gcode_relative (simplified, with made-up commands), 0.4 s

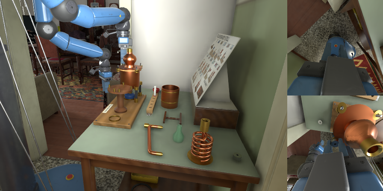R 426 215 992, 0 0 -100, 10 -99 0, 24. L 308 344 780, 0 0 -100, 50 -87 0, 27. Base. Camera 473 -802 1176, 6 93 -35, 100 -6 2

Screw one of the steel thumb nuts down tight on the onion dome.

T1 G91 G1 X-0.8 Y0.0 Z-0.1 A-0.2 B0.0 C-45.9 S0.0
